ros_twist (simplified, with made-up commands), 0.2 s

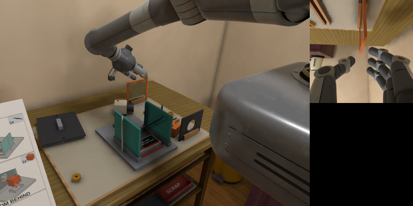R 817 -188 162, 13 -78 -61, 99 13 5, 32, tips 0 -28 176, 30 27 178, 0 27 178, -30 27 178. Base. Camera 19 363 504, 69 -57 -45, -61 -79 7

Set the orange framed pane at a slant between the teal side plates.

twist: {linear: {x: -0.001, y: 0.003, z: -0.086}, angular: {x: 0.00, y: 0.00, z: 0.00}}
gripper: {position: 0.024}
thumb: {thumb_x: 0.000, thumb_y: 0.015, thumb_z: 0.000}
index: {index_x: 0.000, index_y: -0.013, index_z: 0.000}
middle: {middle_x: 0.000, middle_y: -0.012, middle_z: 0.000}
ring: {ring_x: 0.000, ring_y: -0.012, ring_z: 0.000}
cmd_vel: {linear: {x: 0.000, y: 0.000}, angular: {z: 0.00}}
